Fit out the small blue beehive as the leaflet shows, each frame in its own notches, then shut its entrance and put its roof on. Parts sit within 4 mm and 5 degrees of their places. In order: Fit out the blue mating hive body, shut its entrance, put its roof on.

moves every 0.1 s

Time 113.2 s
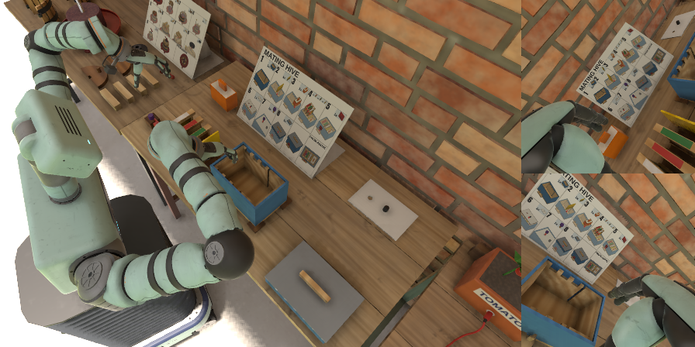C558 R466691380500600500589500546080t513490603i518589604m503590605e481648303 L415680449500600500411500454081t513510603i518411604m503410605e333665469

R499499498 L499498498
L499499499
L500501501500502500500
R500498499 L502506503498506501500
L504511506497510502500e502513505
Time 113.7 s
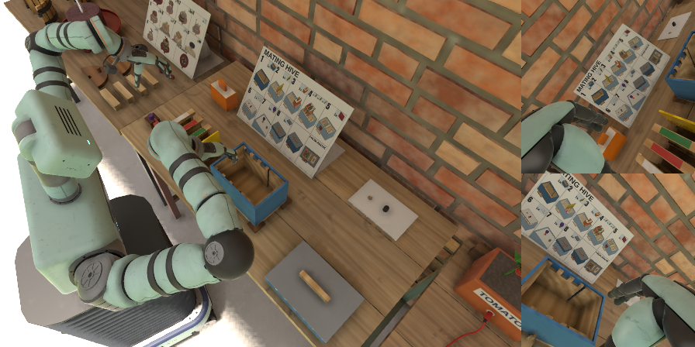C558 R466691380500600500589500546080t513490603i518589604m503590605e481648303 L415682450499600499409498458081t513510603i518411604m503410605e333667470

L507515508497514503500e505519509
L511520508496519502500e509524510
L516525505496523501500e513527511
L520530500496526500500e519529511
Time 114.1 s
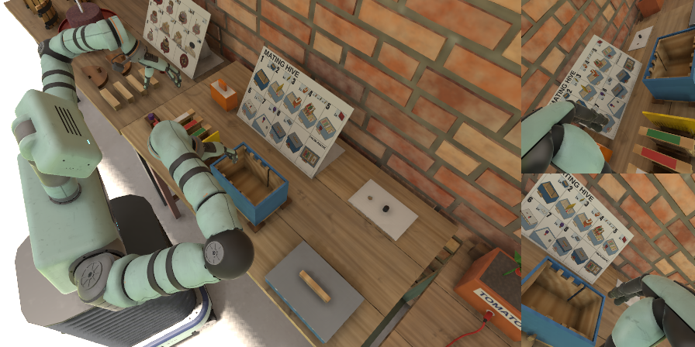C558 R466691380500600500589500546080t513490603i518589604m503590605e481648303 L420691454494600494401493486081t513510603i518411604m503410605e336678474

L525531493497529499500e525527511
L529533487498532498500e532526510
L531532481500532496500e534524508
L530530476501531495500e534520506
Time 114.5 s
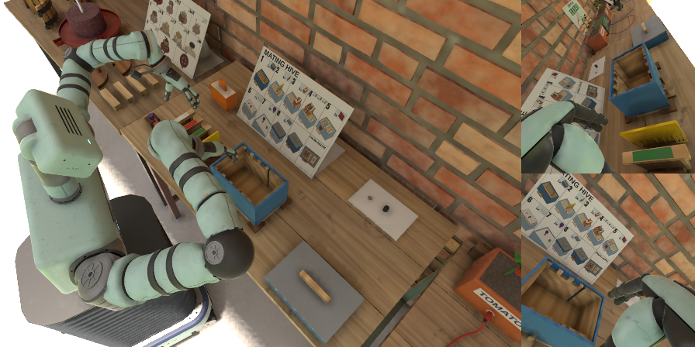C558 R466691380500600500589500546080t513490603i518589604m503590605e481648303 L433707449493600494406495533081t513510603i518411604m503410605e349689479

L527527473501529495500e536514503
L523524474502526495500e533511501
L518519478503521495500e526507500
L513513482502516496500e521504499
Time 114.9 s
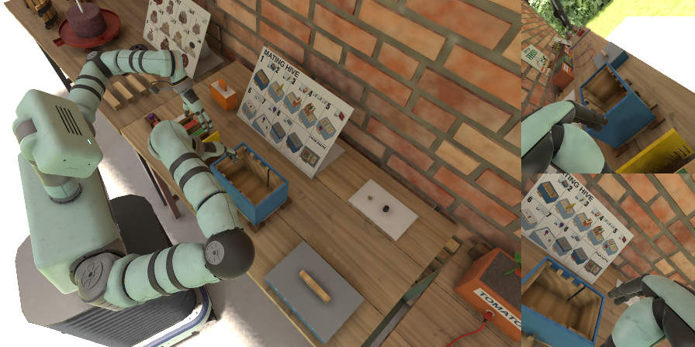C558 R466691380500600500589500546080t513490603i518589604m503590605e481647303 L444718439498600499426499567081t513510603i518411604m503410605e363693480

L507507488501510497500e513503499
L502502494
hold
hold
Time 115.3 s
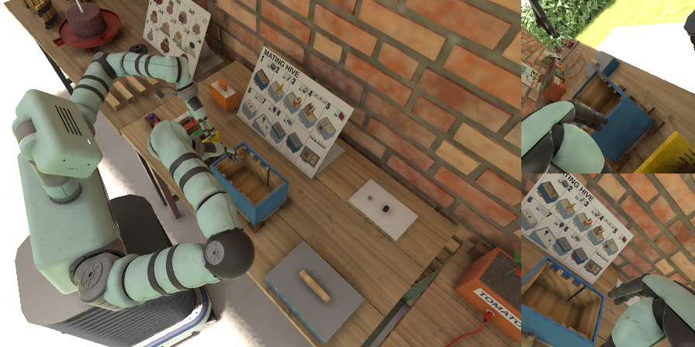C558 R466691380500600500589500546080t513490603i518589604m503590605e481647303 L446720436500600500432500573081t513510603i518411604m503410605e366694479

hold
hold
L499497498
hold
hold
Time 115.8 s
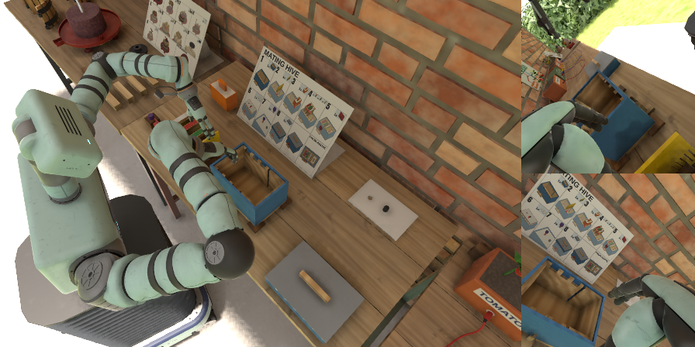C558 R466691380500600500589500546080t513490603i518589604m503590605e481647303 L446720436500600500432500573081t513510603i518411604m503410605e366693479

R506501490500502500500 L499508498t500499500i500501500m500501500
R515503481500503500500 L499517498t500494501i500506501m500507500
R522504473500505500500 L500520498t500489501i500511501m500512500
R526505468500506500500 L500518498t500485501i500514501m500512500
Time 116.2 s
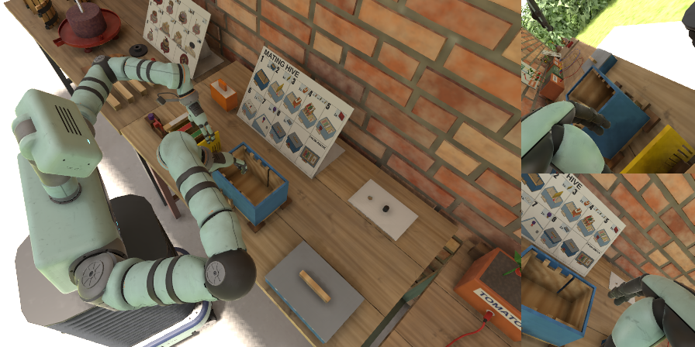C558 R474693371500600500591500541080t513490603i518589604m503590605e482649294 L446728436500600500432500573070t513502605i518420605m503419605e365697479

R529507464500507500500 L499510498t500487500i500512500m500512500
R531507462500507499500 L499502499501500500500t500489500i500511500m500512500
R532507461500507499500 Lt500488500i500511500m500512500
R532507461500508500500 Lt500487500i500512500m500512500
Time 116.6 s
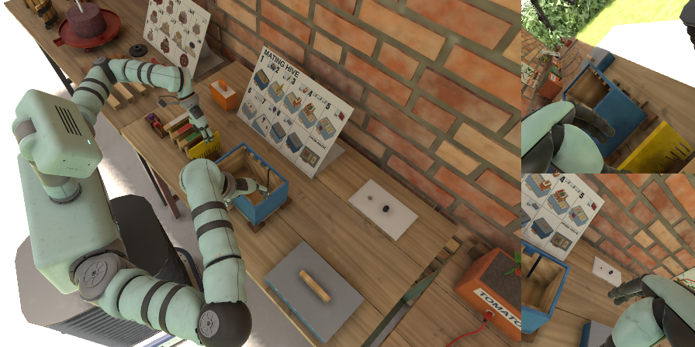C558 R488697355500600501595500531080t513490603i518589604m503590605e480654275 L446730436500600500432500573040t513487605i518435606m504434605e365699479

R532507461499508500500 Lt500497500i500502500m500501500
R532507462499508500500 Lt501488498i500508498m500504499
R532507462500508499500 Lt500498500i500504500m500505500
R531507462500508499500 Lt500497500m500505500
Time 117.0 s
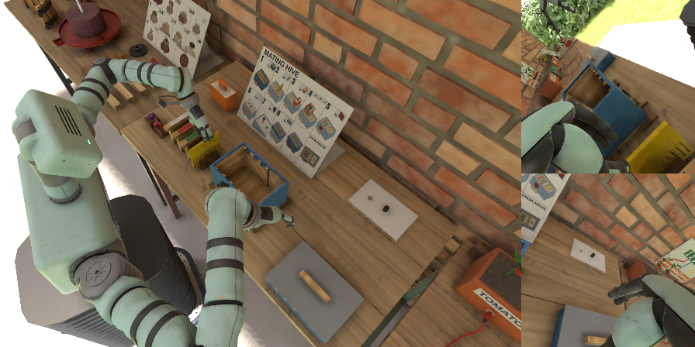C558 R503701338500600501598500519080t513490603i518589604m503590605e474659259 L446730436500600500432500573025t513479604i518442605m504440605e365699479

R529506464500507499500 Lt500499500i500501500m500501500
R527505467499506499500 Lt501486497i500508498m500503499
R522504473499505500500 Lt499500500i500499500m500501500
R516503480500504500500 Li500498501
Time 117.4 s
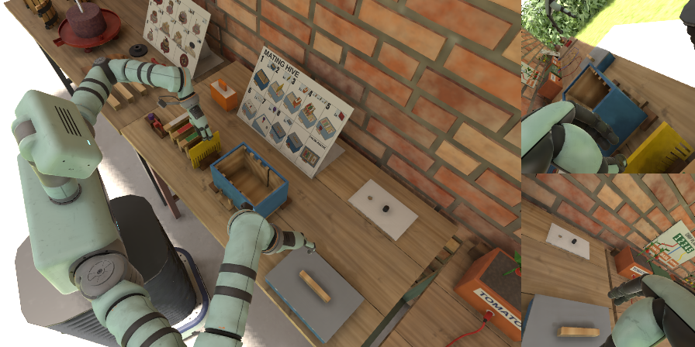C558 R514704324499600500599501510080t513490603i518589604m503590605e468662251 L446730436500600500432500573018t513474604i518445605m504442605e365699479

R509501489500503499500 Li500496501
hold
hold
Lt500501500
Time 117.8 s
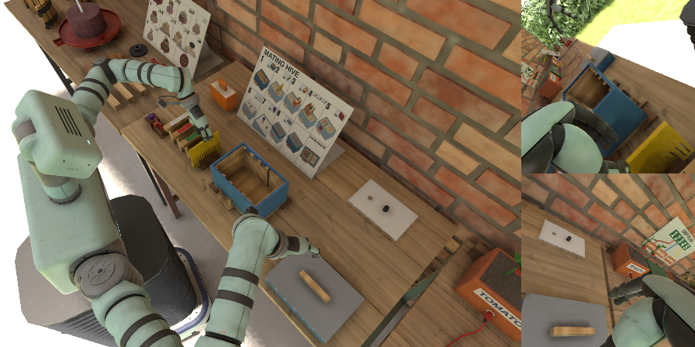C558 R516704323500600500600500508080t513490603i518589604m503590605e467663249 L446730436500600500432500573024t512479604i518442605m504442605e365699479

hold
hold
R498498500
R498497500
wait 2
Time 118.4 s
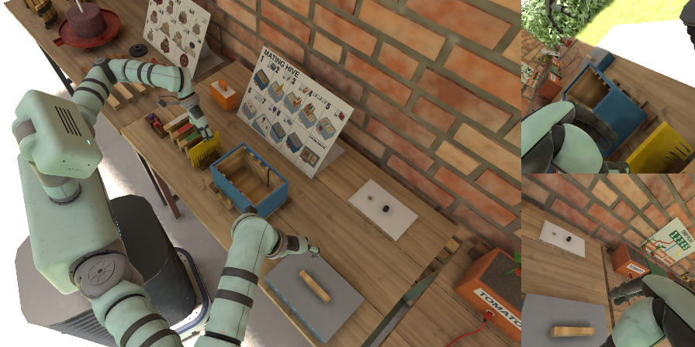C558 R516704323500600500600500508080t513490603i518589604m503590605e467663249 L446730436500600500432500573024t512479604i518442605m504442605e365699479

hold
L499506499
L499514499
L499516500
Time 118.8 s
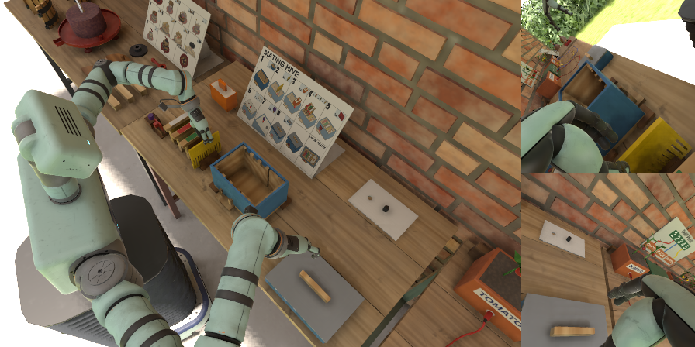C558 R516704323500600500600500508080t513490603i518589604m503590605e467663249 L446734436500600500432500573024t512479604i518442605m504442605e365700479

L499515500499500500500
L499515500
L499514500
L499507499
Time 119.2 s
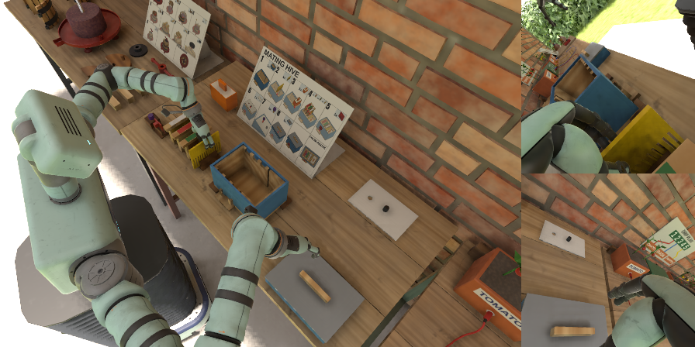C558 R516704323500600500600500508080t513490603i518589604m503590605e467663249 L446741436500600499432500573024t512479604i518442605m504442605e364705478

L499501499
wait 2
Lt501495500i500503500m500503500
Lt500496501i501503501
Lt500495500i501503500m500503500
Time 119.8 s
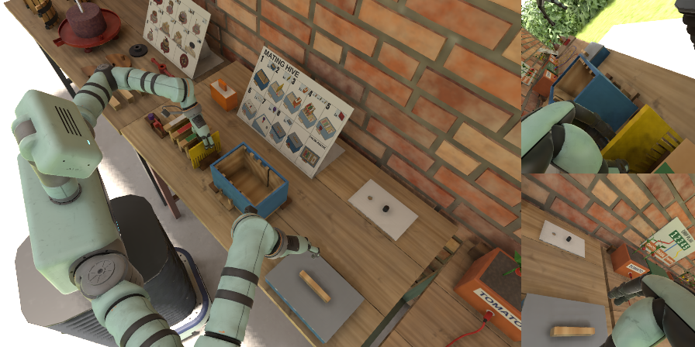C558 R516704323500600500600500508080t513490603i518589604m503590605e467663249 L446741436500600500432500573019t513476605i518444606m504444605e364705478

Lt500494500i500503500m500504500
Lt501493500i500504500m500504500
Lt501494500i500504500m500504500
Lt501493499i500505499m500505499
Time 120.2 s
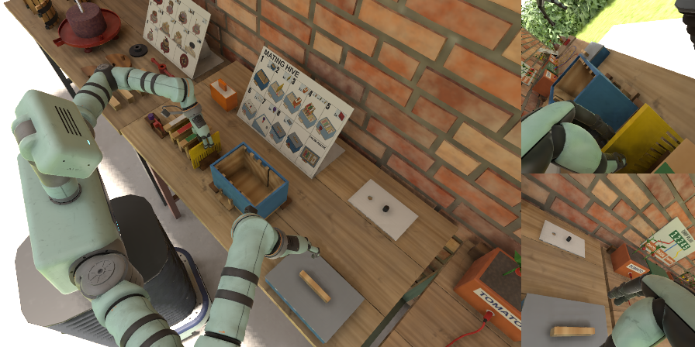C558 R516704323500600500600500508080t513490603i518589604m503590605e467663249 L446741436500600500432500573008t513470605i518448606m504449605e364705478

Lt501494499i499506499m500505499
Li499506498m500505498
Lt501493498i499506498m500505498
Lt500492498i500506498m500505498
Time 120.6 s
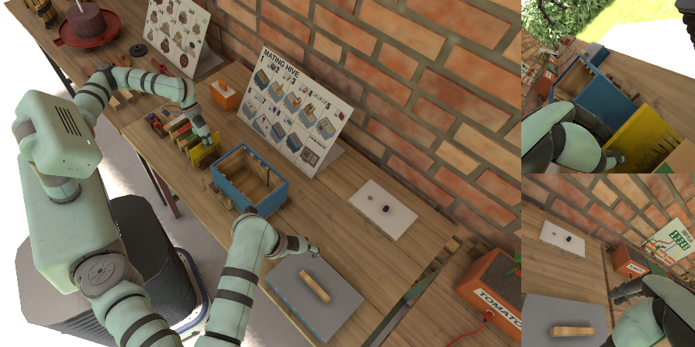C558 R516704323500600500600500508080t513490603i518589604m503590605e467663249 L446741436500600500432500573003t514468605i518453605m503452604e364705478

Lt500491497
L499497500t500490496
L499489500t499490496
L499480499t499488496
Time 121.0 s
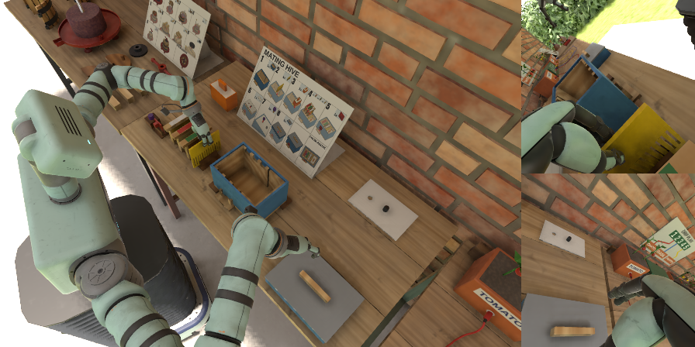C558 R516704323500600500600500508080t513490603i518589604m503590605e467663249 L446738436500600500432500573002t513467604i518453605m503453604e364704478

L499476499
L500474499
L503471496
L507467492
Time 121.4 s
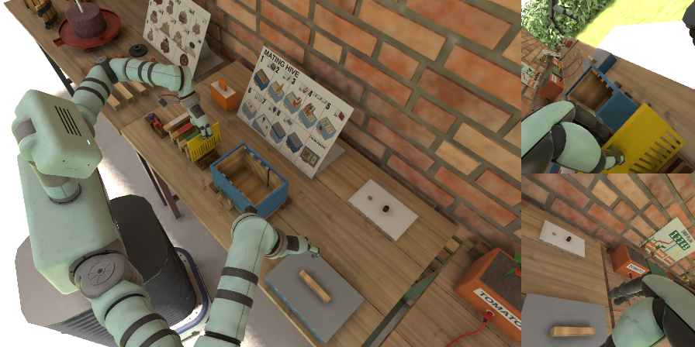C558 R516704323500600500600500508080t513490603i518589604m503590605e467663249 L447726435500600500432500573002t513467605i518452605m503452605e366698479

L512462487
R499499499 L517459483
L521459479
L524462476
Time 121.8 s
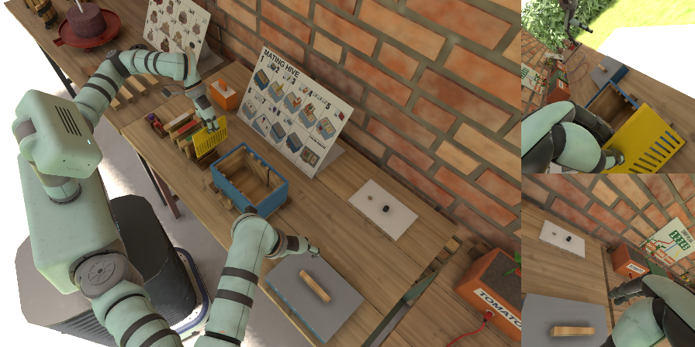C558 R516704323500600500600500508080t513490603i518589604m503590605e467663249 L456709427499600499432500573002t513466605i518452605m503452605e379690478

L527469472
L530477469501500499500
L533485467
L535491466
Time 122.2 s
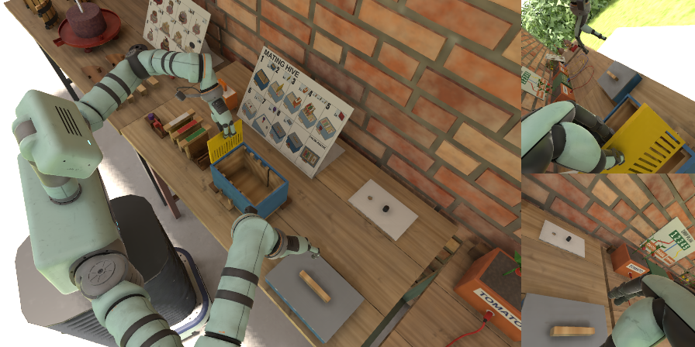C558 R516704323500600500600500508080t513490603i518589604m503590605e467663249 L471700413499600500432499574002t513466605i518452605m503452605e399684470

L535496466
L534499466
L532503468
L528508472
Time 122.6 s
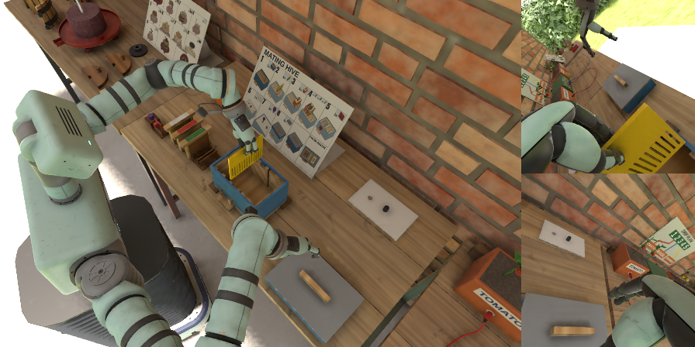C558 R516704323500600500600500508080t513490603i518589604m503590605e467663249 L486701399499600501432499573002t513466605i518452605m503452605e416682457

L520512480
L512514489
L505510496
L500503500
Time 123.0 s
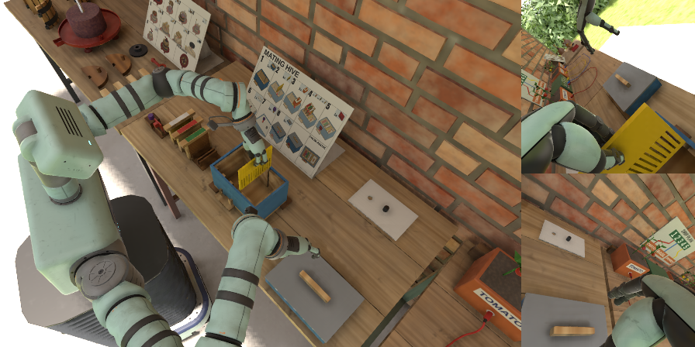C558 R516704323500600500600500508080t513490603i518589604m503590605e467663249 L492706394499600500432499573002t513466605i518452605m503452605e421685452

hold
hold
hold
hold
L498499501
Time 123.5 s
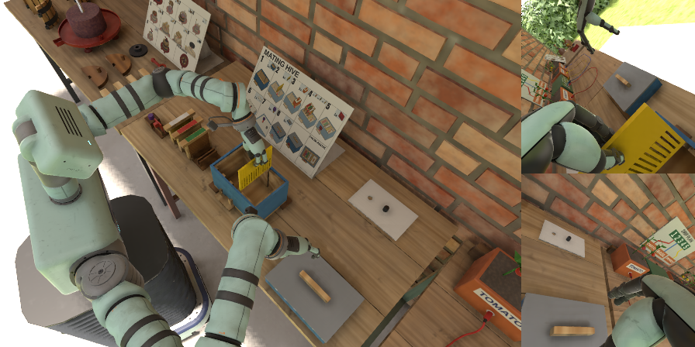C558 R516704322500600500600500508080t513490603i518589604m503590605e467663249 L492706394500600500432500573002t513466605i518452605m503452605e421685452

hold
L498498501
L498498501
hold
hold
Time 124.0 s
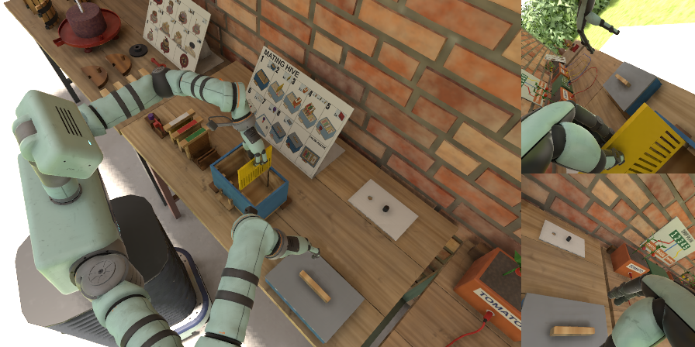C558 R516704323500600500600500508080t513490603i518589604m503590605e467663249 L492706394500600500432500573002t513466605i518452605m503452605e421685452

L498499501
L497501502499500499500
L497502502498500499500
L498503501
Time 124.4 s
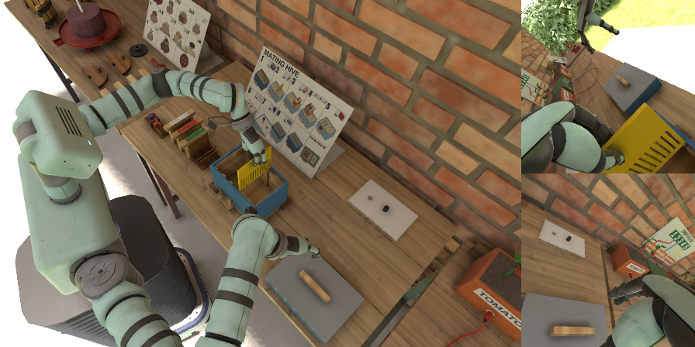C558 R516704323500600500600500508080t513490603i518589604m503590605e467663249 L491708395501600499432502573002t513466605i518452605m503452605e420687453

L498503501
L498503500
L498503500500500499500
L498503501
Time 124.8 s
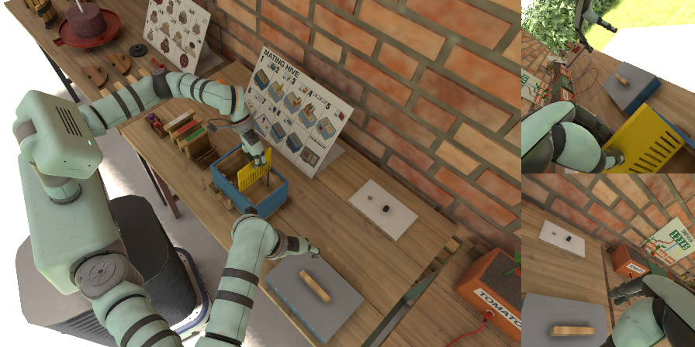C558 R516704322500600500600500508080t513490603i518589604m503590605e467663249 L491710394501600499432502573002t513466605i518452605m503452605e420688453

L499503501
L499503500
L498503500
L498503500
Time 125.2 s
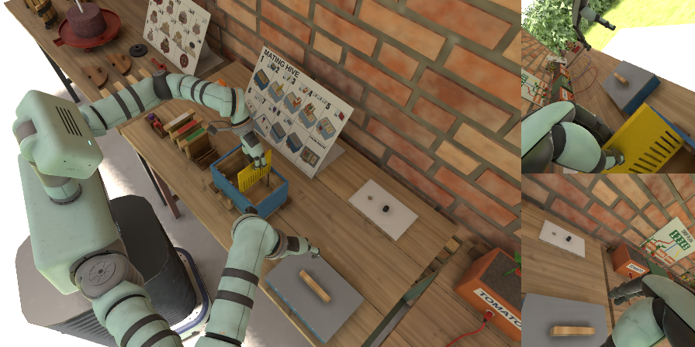C558 R516704323500600500600500508080t513490603i518589604m503590605e467663249 L491712395501600499432502573002t513466605i518452605m503452605e419690454

L498502501
hold
hold
hold
L499507500
